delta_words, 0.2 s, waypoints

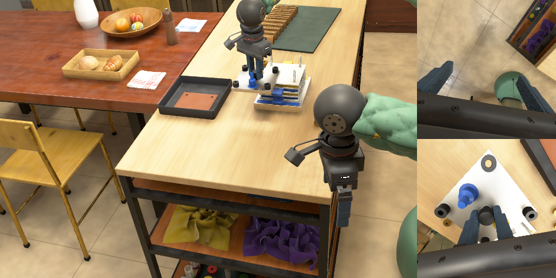R 58 750 1314, 0 100 0, -65 0 76, 25. L 165 666 648, 0 100 0, 0 0 100, 110. Base. Camera 927, -8 60 80, 99 13 0

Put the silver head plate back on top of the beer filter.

R right 40 up 30 away 50 tipaway 0 close 25 L right 0 tipaway 0 B500500500
